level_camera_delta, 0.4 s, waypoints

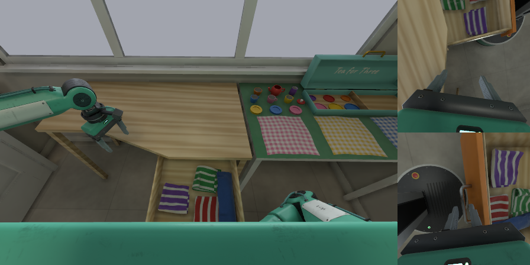R -14 700 11, -20 94 27, -2 -28 96, 26. L -308 493 346, 13 99 -6, -42 0 -91, 79. Base. Head 0 52. Camera 1402, 0 79 61, 100 0 0

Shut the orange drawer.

R489543511499507477500 L500500500
